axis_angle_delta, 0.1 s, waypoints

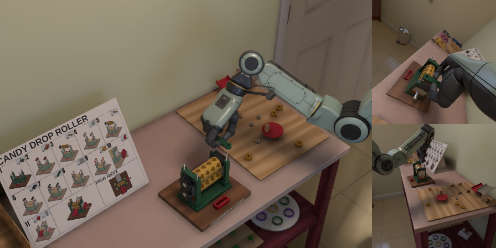R 573 314 183, 0 3 -100, 12 99 3, 5, tips 22 39 128, 24 71 130, 8 54 75, -14 51 68. Base. Camera -197 1321 1358, 51 -56 -66, -74 -67 0

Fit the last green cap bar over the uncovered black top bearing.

position: -0.2 0.5 -0.7; rotation: 0.22 0.10 0.97 1.5; gripper: 0.0; thumb: 0.1 0.5 -0.2; index: 0.1 -0.6 -0.3; middle: 0.0 -0.1 0.1; ring: 0.0 0.0 0.0
base: 0.1 0.0 0.0
